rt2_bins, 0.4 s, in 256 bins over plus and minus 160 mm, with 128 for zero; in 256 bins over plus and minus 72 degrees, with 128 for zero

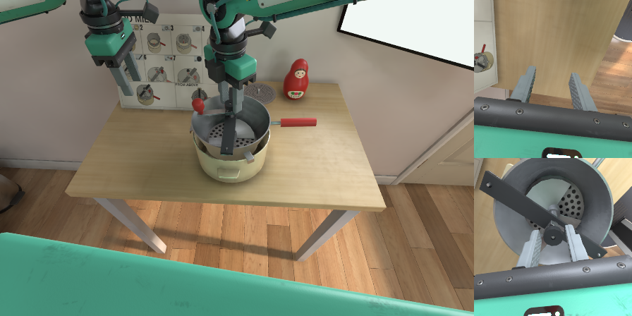R 538 91 1004, 1 -1 -100, -64 -77 0, 36. L 540 331 1031, -1 -1 -100, -99 -12 1, 50. Base. Camera 129 13 1335, 60 9 -80, 15 -99 0

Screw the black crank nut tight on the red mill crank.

0 128 129 128 127 129 210 171 128 128 128 128 128 128 140 128 128 128
